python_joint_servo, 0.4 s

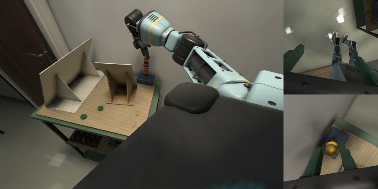R joints 101 47 -71 52 -122 106 107, 564 -558 213, -10 -32 -94, -95 32 -1, 36. L joints 151 59 -91 131 -47 102 -103, 261 240 388, 0 0 -100, 0 -100 0, 110. Torso joints 482. Base. Head -46 46. Camera 116 -58 556, 49 -50 -71, -72 -70 0
right.servo_j([1.761, 0.823, -1.237, 0.902, -2.125, 1.853, 1.866])
right.gripper.move(0.036)
left.servo_j([2.637, 1.034, -1.587, 2.294, -0.818, 1.782, -1.803])
left.gripper.move(0.110)
torso.move(0.482)
base.move(0.000, 0.000, 0.000)
head.move(-0.800, 0.795)

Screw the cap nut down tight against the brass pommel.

right.servo_j([1.727, 1.062, -1.273, 1.275, -2.009, 1.595, 1.143])
left.servo_j([2.633, 1.034, -1.589, 2.293, -0.821, 1.781, -1.805])
